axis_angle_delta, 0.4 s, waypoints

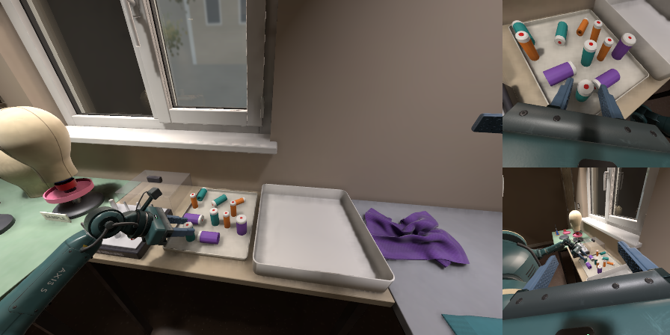R 235 -274 430, 58 81 -7, 81 -57 17, 110. L 507 157 67, 43 -64 -64, -83 -56 0, 47. Base. Camera 119 -9 492, 86 -9 -50, -10 -99 0

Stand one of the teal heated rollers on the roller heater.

left position: 0.2 -0.2 -1.2; rotation: 0.17 0.75 -0.64 0.2
base: 0.0 0.0 0.0
